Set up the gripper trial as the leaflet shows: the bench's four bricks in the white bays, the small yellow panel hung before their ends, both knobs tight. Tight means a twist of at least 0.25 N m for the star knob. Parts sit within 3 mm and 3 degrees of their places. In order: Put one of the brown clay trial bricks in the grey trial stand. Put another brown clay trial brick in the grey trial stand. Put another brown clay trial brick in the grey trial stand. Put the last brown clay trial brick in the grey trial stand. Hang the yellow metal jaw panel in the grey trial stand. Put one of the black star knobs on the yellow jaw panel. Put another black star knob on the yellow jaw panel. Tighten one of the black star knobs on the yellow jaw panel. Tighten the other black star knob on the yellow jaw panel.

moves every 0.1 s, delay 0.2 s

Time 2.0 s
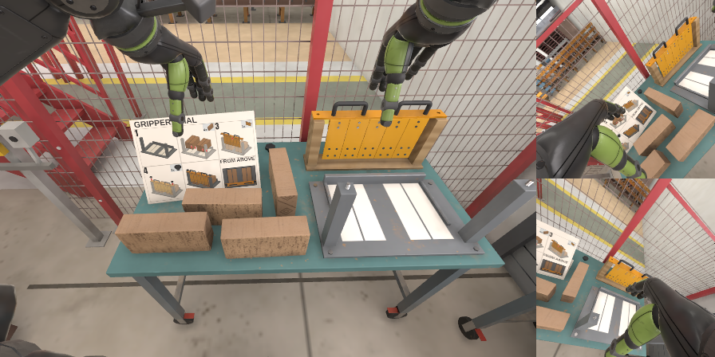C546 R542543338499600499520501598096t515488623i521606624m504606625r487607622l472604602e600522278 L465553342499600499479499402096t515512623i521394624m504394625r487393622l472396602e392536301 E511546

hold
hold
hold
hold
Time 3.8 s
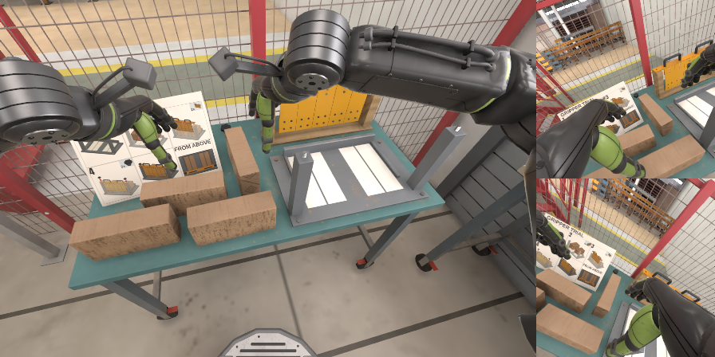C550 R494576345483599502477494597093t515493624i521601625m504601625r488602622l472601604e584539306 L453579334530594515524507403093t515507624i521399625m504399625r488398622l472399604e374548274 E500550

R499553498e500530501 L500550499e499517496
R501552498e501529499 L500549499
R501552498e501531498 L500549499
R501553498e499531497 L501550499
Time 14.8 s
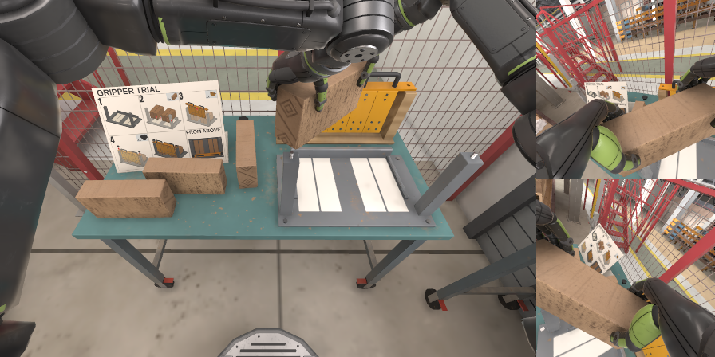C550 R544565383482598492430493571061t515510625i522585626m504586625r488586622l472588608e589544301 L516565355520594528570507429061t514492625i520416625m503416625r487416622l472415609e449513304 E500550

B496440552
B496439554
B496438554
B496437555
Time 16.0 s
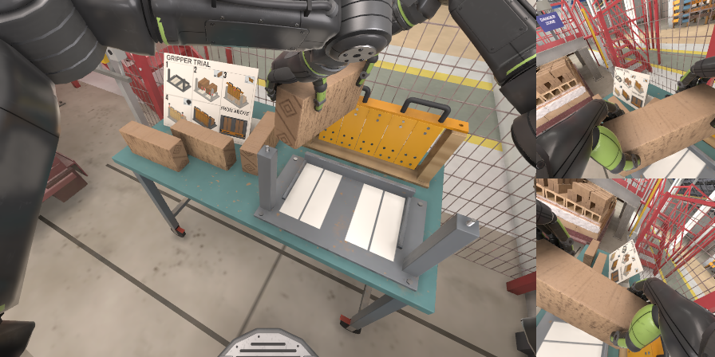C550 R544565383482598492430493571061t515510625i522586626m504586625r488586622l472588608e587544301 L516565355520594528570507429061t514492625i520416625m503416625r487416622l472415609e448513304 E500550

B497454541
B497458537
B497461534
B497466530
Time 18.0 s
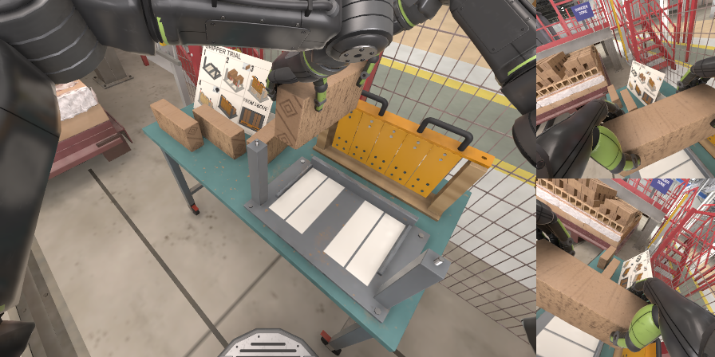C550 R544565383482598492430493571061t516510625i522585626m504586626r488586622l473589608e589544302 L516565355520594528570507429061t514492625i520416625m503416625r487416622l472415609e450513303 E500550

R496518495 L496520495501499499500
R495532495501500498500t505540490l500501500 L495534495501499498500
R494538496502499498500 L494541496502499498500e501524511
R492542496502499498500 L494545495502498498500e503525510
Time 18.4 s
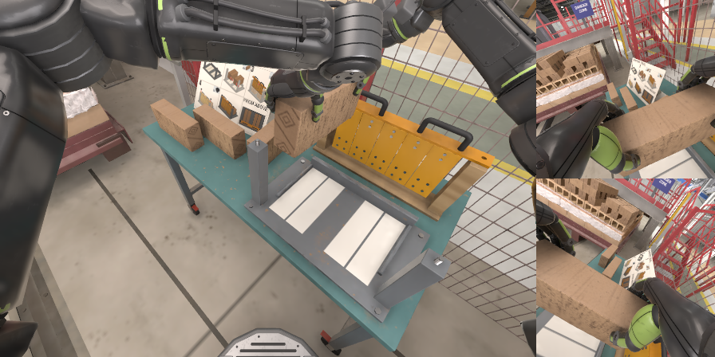C550 R543575383483598493429493570061t516510625i521586626m504586626r487586622l472589608e592550301 L515575355521594529570506429061t513492625i520416625m503416625r487416622l472415609e449518306 E500550

R492540495502499498500 L494543495503498498500e504528510
R493538494t502540490m501490498l501495501 L494542495e502536511
R494536495502500499500 L495540496502499499500
R495536496 L496538498e500543508
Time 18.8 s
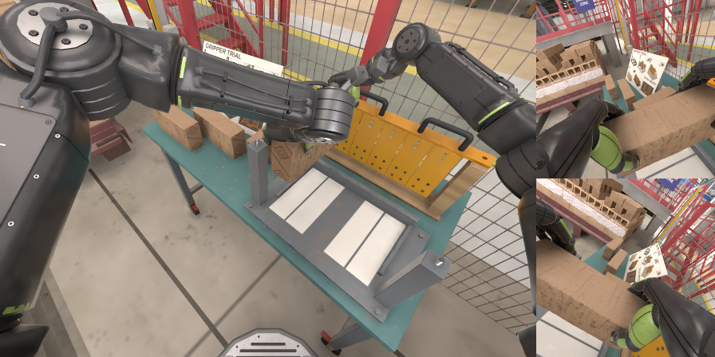C550 R541594382486599494428494569061t516510625i521586626m503586626r487586622l472590608e593558300 L514595354522593531571506430061t513492625i520416625m503416625r487416622l472415609e449527309 E500550

R496535497501500499500l501496501e491518502 L496536499e498551507
R495535498e488517503 L496536499e499547503
R495535498e486518504 L496535500e501544501
R497535498e485518503 L497535500e501545498
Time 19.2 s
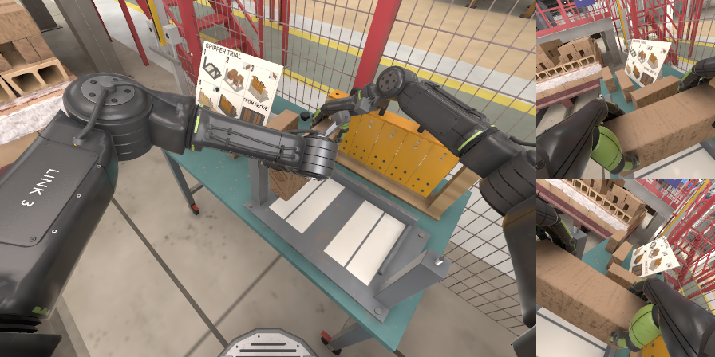C550 R540613383486599495428493569061t516510625i521586626m504586626r487586622l472587609e593568299 L513615354523592531572506431061t512492625i520416625m503416625r487416622l472415609e448546313 E500550

R497533497500499500500e483517505 L497533499
R497526497e484513504 L497527499e504531495
R497518497e485510504 L498519499e503528494
R497505497e489504504 L498506499e503516497
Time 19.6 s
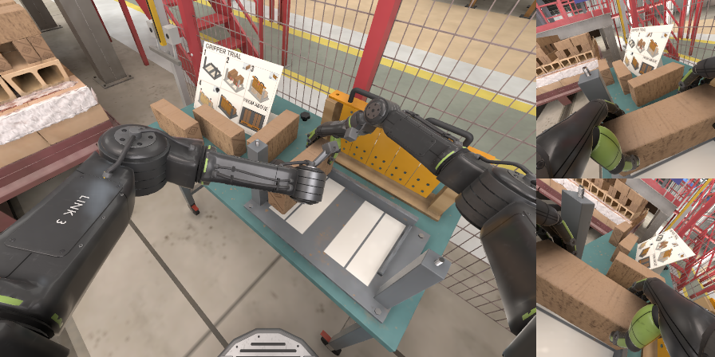C550 R540631383486599495428493569061t516510625i521586626m504586626r487586622l472586609e588576298 L512633354523592531572505431061t511492624i520417625m503416625r487416622l472415609e447564311 E500550

Re492499504 Le503504499
hold
hold
L498492499
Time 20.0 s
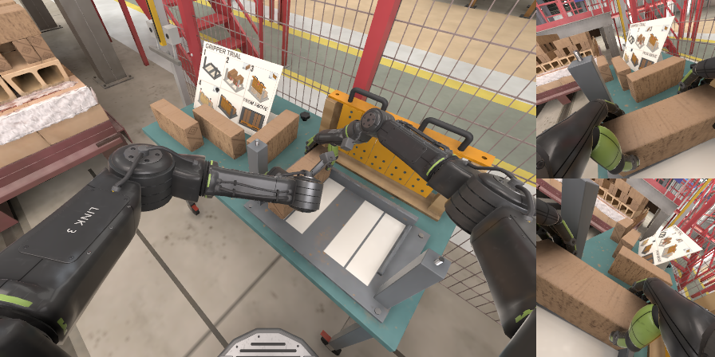C550 R539637384486599495428493569061t516510625i521586626m504586626r487586622l472586609e586579298 L512639355523592532572506431061t511492624i520417625m503416625r487416622l472415609e447573310 E500550

hold
R497491497
R497493500 L499493501
R498495504500498500500 L500494504501499500500
R499496507499498500500 L501496507500498500500
R499497508499498500500 L501498509500498501500
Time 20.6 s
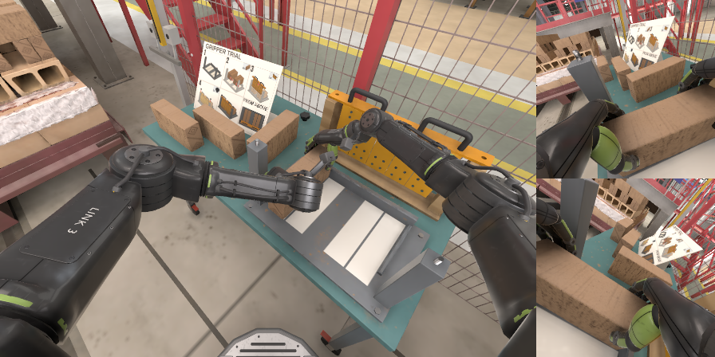C550 R539637385486599495428493569061t516510625i521586626m504586626r487586622l472586609e585579299 L512639355523592532572506431061t512492624i520417625m503416625r487416622l472415609e447573310 E500550

R498499505 L499499508e508510497
R498499501500499500500 L497499505
R497499498 L496500503500500499500
R497499498 L496501503e500510497
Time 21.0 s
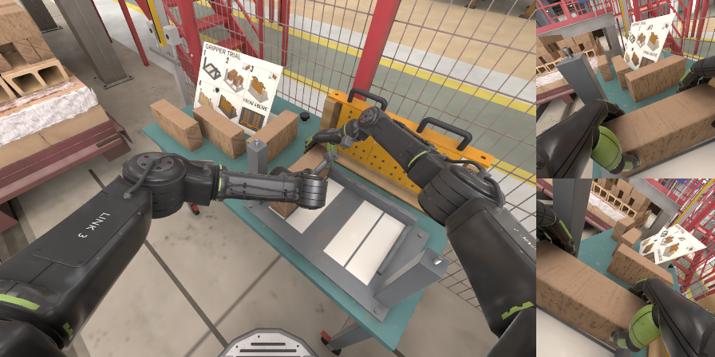C550 R539640389485599494426493567061t516510625i521585626m504586626r487586622l472587609e575579303 L514642358520592532574507433061t512493625i520417625m503417626r487416622l472415609e451576309 E500550

R498499498 L496500504
R498498497 L496499503
hold
L496499504
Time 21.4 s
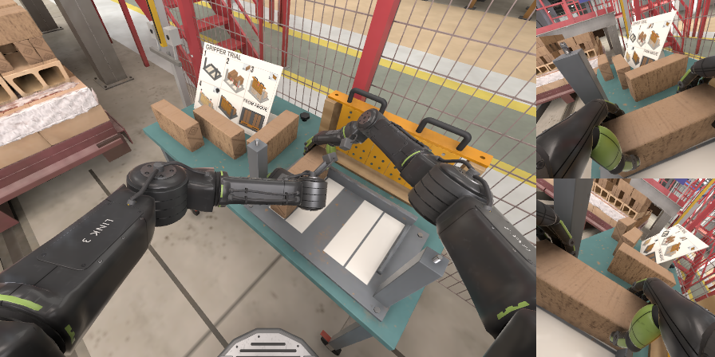C550 R540642390485599495426492566061t516510625i521585626m504586626r487586622l472587609e572580306 L514644359520592533575507434061t512492624i520417625m503417626r487416622l472415609e452580309 E500550

R499498498
hold
hold
R498504498t501531495i500485499m500492499l501498500 L496505504t504469495i501515498m501508498r501504500e497508497
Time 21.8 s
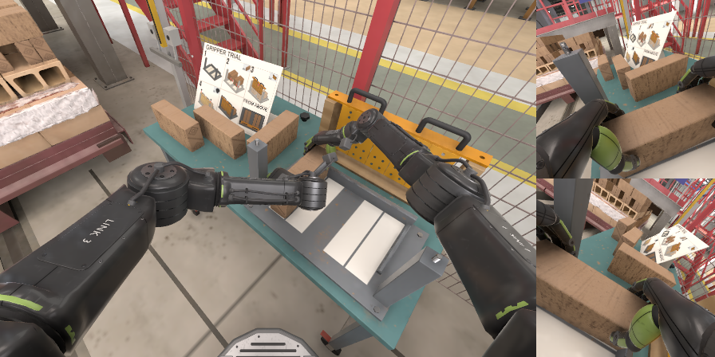C550 R540642390485599495425492566061t516510625i521585626m504586626r487586622l472587609e571579306 L514644359520592533575507434061t512492624i520417625m503417626r487416622l472415609e452580309 E500550

R498505498t500511500i500495500m500497500r500499500l500499500 L496506504t501489500i500505500m500503500r500501500l500501500e497510496
Rt500499500i500501500m500501500r500501500l500501500 L496506504t500501500i500499500m500499500r500499500l500499500e496509497
R499506498t500497500i500504500m500504500r500504500l500506499 Lt500503500i500497500m500497500r500497500e496508497
Rt501496499i500506500m500506500r500506500l500508498 L496507503t501504500i500495500m500494500r500494500l500493499
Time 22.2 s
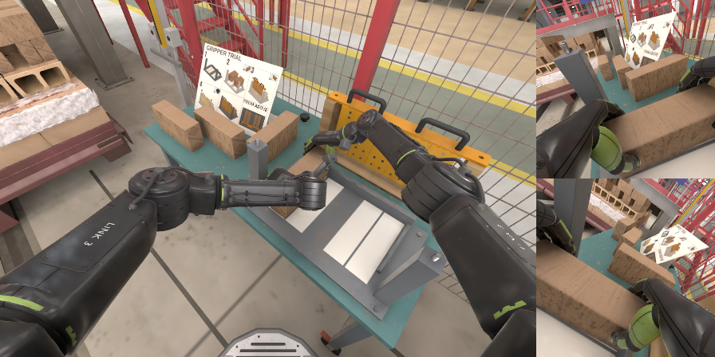C550 R540642391485599495426492566063t515508625i521585626m504586626r487586622l471586609e569579308 L514644360520592533575508434062t512494624i520416625m503417626r487416622l472415609e452582309 E500550

Rt500490499i500510500m500509500r500508500l501507498 Lt502507500i501490500m501489499r500492500l501495499e495507497
R500497499t500493500i500505500m500503500r500503500l502504499 L495501502t503504500i501495500m502487498r500495500l501497500
R499489499t500498500i500499500 L494494502t502500500m502487498
R499482498500500499500t500503500m500498499l502500500 L493485502m503487497
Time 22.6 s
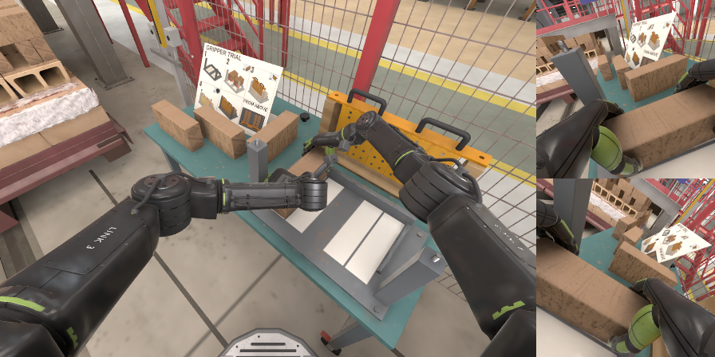C550 R539643391485599494426493566079t515500624i521594626m504593626r487593622l471596607e568579307 L515645360520592534575508434074t513500624i520408626m502414627r487409622l472409608e452585307 E500550

R500477498l500499500 L493478502t501498500m503485497l501499499
R500474498m500499500l499498501 L493475502m503484496
R499474498 L493474503m503484496l502498499
R499471497t499501500e514487500 L492473503t500499500m503484496
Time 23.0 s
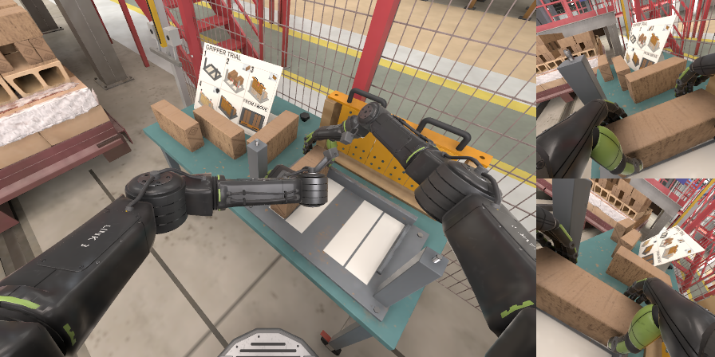C550 R540636390486599494425493566075t516501624i521592626m504592625r487592622l473595607e574578306 L515639359522592533575506434073t515499624i521408625m504413626r487408622l471408608e450584307 E500550

R501466497e516484499 L492472502m502484497l500497499
R505460493e521484496 L495466499m501484497l499498499
R509455488500501500500e528482492 L499459494m500485497
R512454482499502501500 L502456489499501501500m500487497
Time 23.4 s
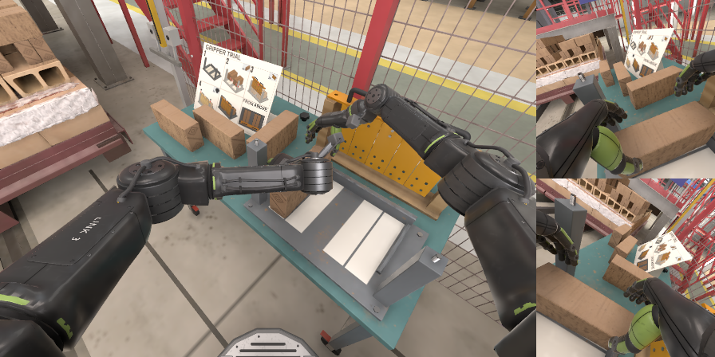C550 R540623389486599494425493566074t515502624i521592626m504591625r487592622l472593608e581572305 L515628359522592533575506434075t515498624i521408625m506408625r487408622l473407608e449579309 E500550

R513456477499504501500 L506456485498503501500m499491498e503472507
R514461470497507501500 L508459480497507501500m499499500e501465508
R515466465496510502500 L508461475496509501500m498511502e498468506
R515469462496512502500 L505463472495512502500m499513503e493464505
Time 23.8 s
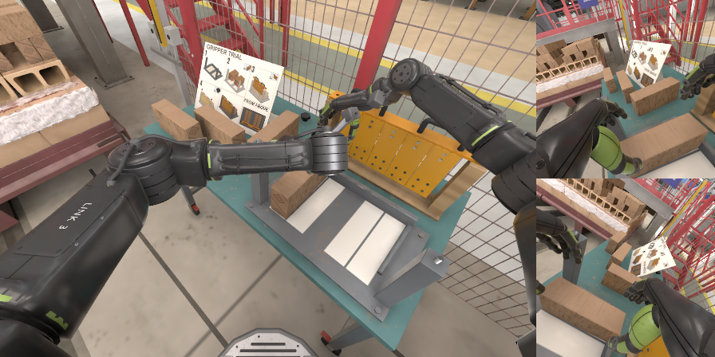C550 R546604380485599494429494570074t515502624i521592626m504591625r487592622l472593608e596565299 L518609355522592532573506432081t515498624i521408625m506394622r487408622l473410609e450570312 E500550

R514470462496512502500 L503464472494513502500m499510502e492455504
R513470462495511502500 L502464472494514502500m500505501e493448500
R512470464495511502500 L502465472494514502500e493449497
R511476468495510501500 L501471476495511502500e494459495
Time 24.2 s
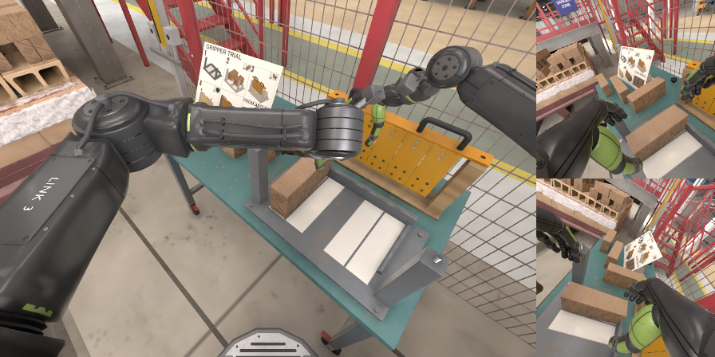C550 R553591364481598491442497581074t515502624i521591626m504591625r487592622l472593608e611559286 L520593344524595522560503420075t515498624i521408625m504407625r487408622l473410609e447553314 E500550

R509479476497507501500 L501476482496509501500e496474496
R504490487498503501500 L500488489e498490498
R500496496
R499498500499500500500
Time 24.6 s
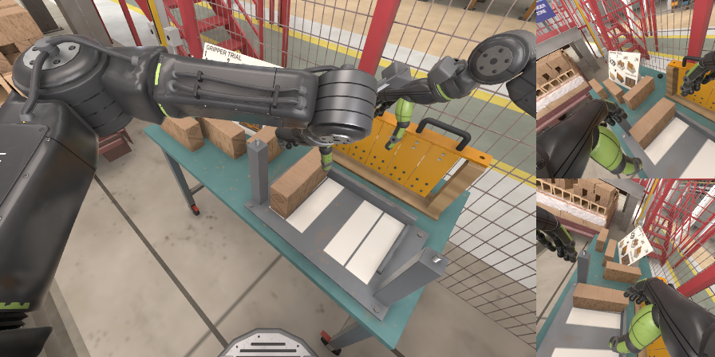C550 R558582352478597488453500588074t515502624i521591626m504591625r487592622l472593608e619555276 L521582335524596512546499411074t515498624i521408625m504409625r487408622l473410609e445535313 E500550

hold
hold
hold
R498499498
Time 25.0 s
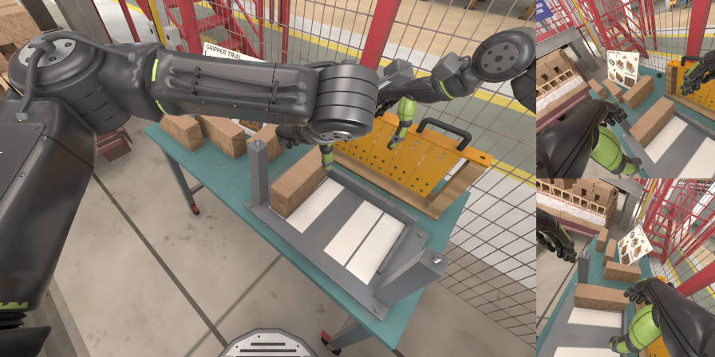C550 R558582352478597487453501588074t515502624i521591626m504591625r487592622l472593608e620554275 L521582334524596511546499411074t515498624i521408625m504409625r487408622l473410609e444534313 E500550

R497499498 L498499498
L497499498
R498498499
hold
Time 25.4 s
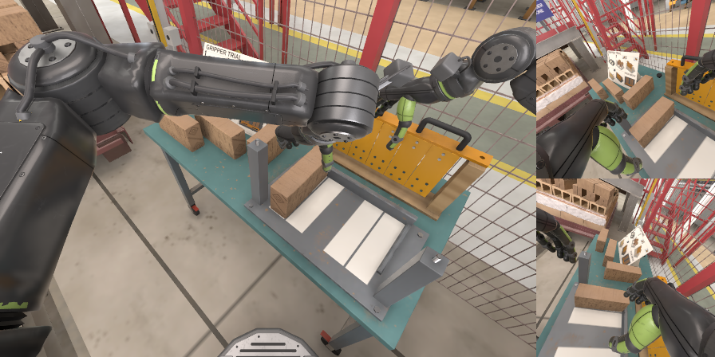C550 R557582352478597487453501588074t515502624i521591626m504591625r487592622l472593608e620554275 L520582334524596511546499411074t515498624i521408625m504409625r487408622l473410609e444534313 E500550

hold
B500501499
B500504496
B500509492
B500514487
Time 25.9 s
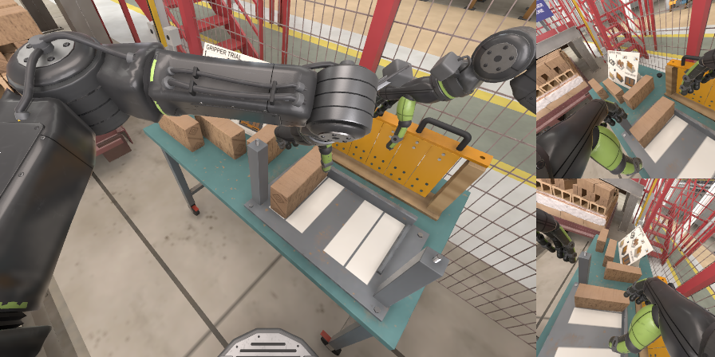C550 R557582352478597487453501588074t515502624i521591626m504591625r487592622l472593608e620554275 L520582334524596511546499411074t515498624i521408625m504409625r487408622l473410609e444534313 E500550

B501519481
B501524477
R498499499 B501529473
B502533468
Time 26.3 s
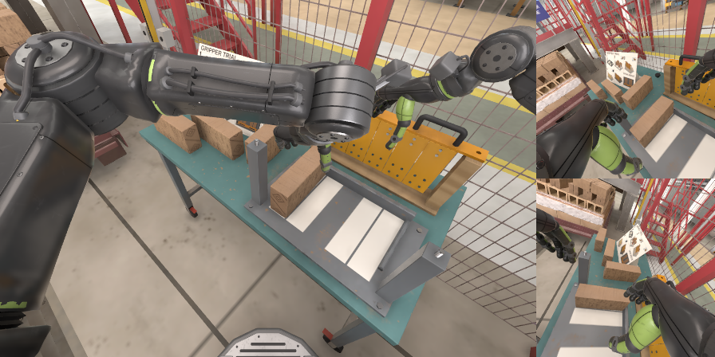C550 R556581352478597487453501588074t515502624i521591626m504591625r487592622l472593608e619554276 L520582334524596512546499411074t515498624i521408625m504409625r487408622l473410609e443534313 E500550

B502537463
B502541460
L499499499 B502546456
B503550452
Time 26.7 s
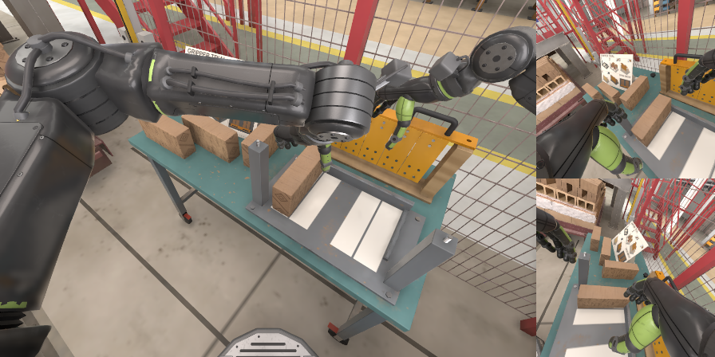C550 R557582352478597487453501588074t515502624i521591626m504591625r487592622l472593608e619554276 L520582334524596511546499411074t515498624i521408625m504409625r487408622l473410609e443534313 E500550

B504553448
B504557445
B504560442
B505563439
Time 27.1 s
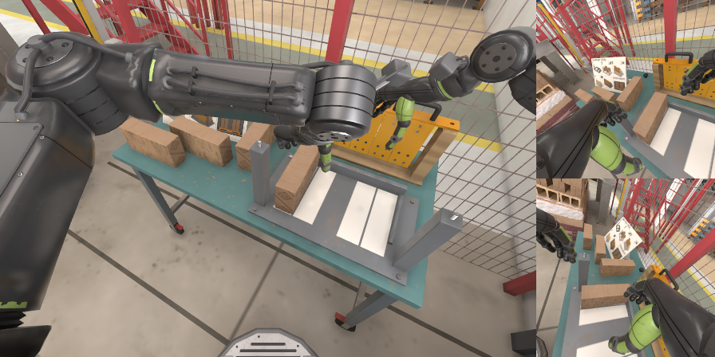C550 R557581352478597487453501588074t515502624i521591626m504591625r487592622l472593608e619554276 L520582334524596512546499411074t515498624i521408625m504409625r487408622l473410609e443534313 E500550

B505565437
B505567435
B505569433
B506572430
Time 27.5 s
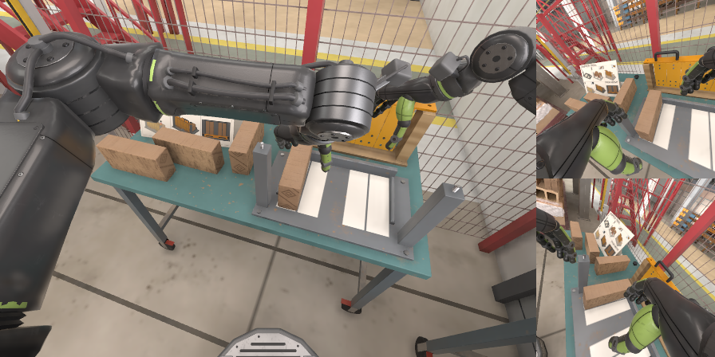C550 R557582352478597487453501588074t515502624i521591626m504591625r487592622l472593608e617554273 L520582334524596511546499411074t515498624i521408625m504409625r487408622l473410609e442534315 E500550

B506572430
B506572430
B506574429
B506574428
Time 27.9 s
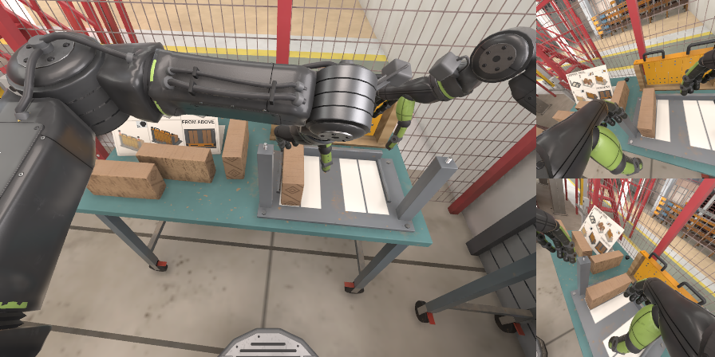C550 R557581352478597487453501588074t515502624i521591626m504591625r487592622l472593608e620554276 L520582334524596512546499411074t515498624i521408625m504409625r487408622l473410609e444534313 E500550

B506575427
B506573429
B506574429
B506572430
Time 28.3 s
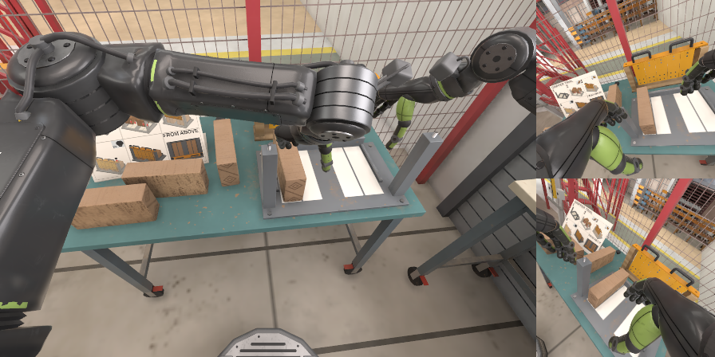C550 R557582352478597487453501588074t515502624i521591626m504591625r487592622l472593608e617554273 L520582334524596512546499411074t515498624i521408625m504409625r487408622l473410609e442534315 E500550

B506570432
B506569433
B505566435
B505564438
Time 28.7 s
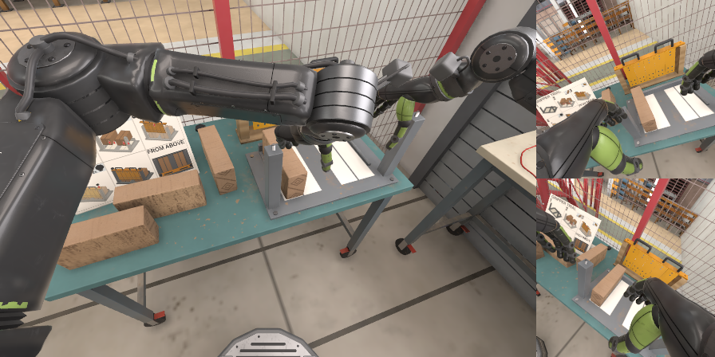C550 R557582352478597487453501588074t515502624i521591626m504591625r487592622l472593608e617554273 L520582334524596512546499411074t515498624i521408625m504409625r487408622l473410609e443534315 E500550

B505563439
B504559443
B503556446
B503553449
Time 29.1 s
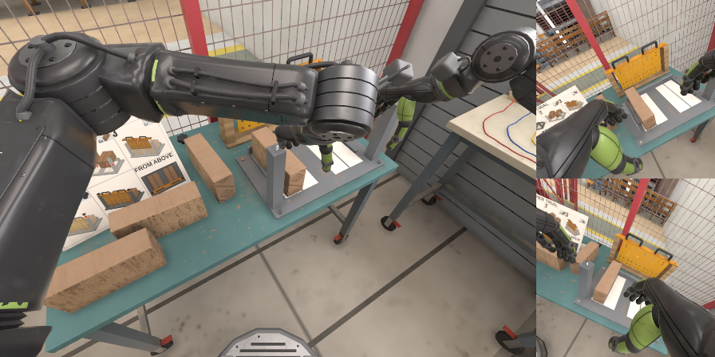C550 R557582352478597487453501588074t515502624i521591626m504591625r487592622l472593608e620554276 L521582334524596511546499411074t515498624i521408625m504409625r487408622l473410609e444534313 E500550

B503549452
B503545456
B503541460
B502537464
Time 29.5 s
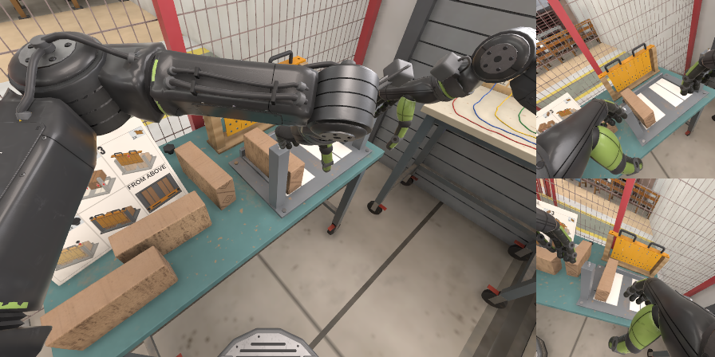C550 R557582352478597487453501588074t515502624i521591626m504591625r487592622l472593608e620554276 L521582334524596512546499411074t515498624i521408625m504409625r487408622l473410609e445534313 E500550

B501532469
B501528473
B501523478
B501519482
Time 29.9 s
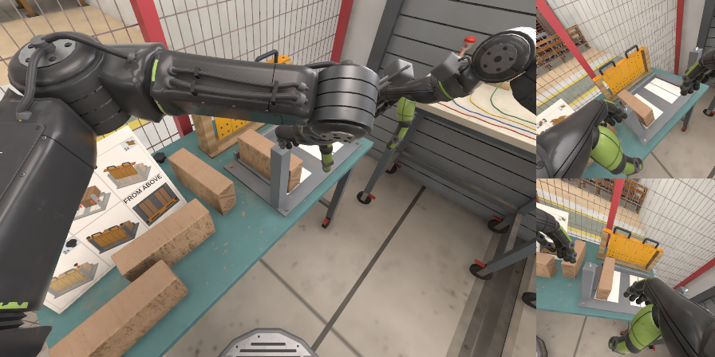C550 R557582352478597487453501588074t515502624i521591626m504591625r487592622l472593608e620554275 L521582334524596511546499411074t515498624i521408625m504409625r487408622l473410609e445534313 E500550

B500514487
B500508492
hold
hold
